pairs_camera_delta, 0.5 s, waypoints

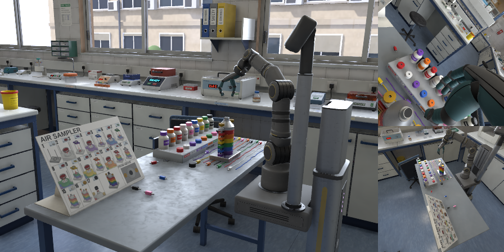R 193 -161 1802, -2 97 24, -92 -11 38, 38, tips 12 14 104, 18 65 105, 3 65 105. Base. Camera 606, 1 -97 -24

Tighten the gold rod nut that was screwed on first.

position x=-27 y=+50 z=-31 rotation rx=+0.3 ry=-40.0 rz=-10.0 grip=+1 thumb thumb_x=+0 thumb_y=-1 thumb_z=+0 index index_x=+0 index_y=+1 index_z=+0 middle middle_x=+0 middle_y=+0 middle_z=+0 | base forward=+0 left=+0 turn_left=+0.0
